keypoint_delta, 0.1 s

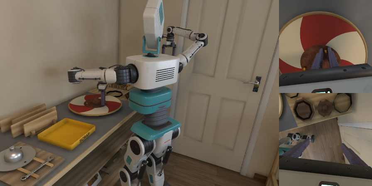R 271 325 1762, 0 100 0, 74 0 67, 128. L -255 637 1455, 0 100 1, -2 1 -100, 20. Base. Camera 684, 2 35 94, 100 -5 0

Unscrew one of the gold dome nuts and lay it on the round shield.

R500500500 L499500500482500505521500495 B500500500
